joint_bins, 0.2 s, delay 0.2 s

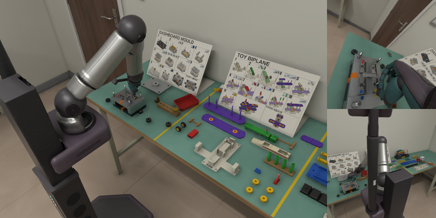R joints 22 52 38 116 -67 -9 5, 473 181 93, 5 7 -100, 49 87 9, 0, tips 18 36 106, 20 53 108, 7 45 65, -10 41 58, -22 41 53. Torso joints 751. Base. Camera -232 -829 941, 52 58 -63, 69 -72 -8

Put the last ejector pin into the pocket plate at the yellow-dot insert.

125 130 123 127 131 124 125 1 128 128 128 128 128 128 128 128 128 128 128 128 128 128 128 128 128 128 128
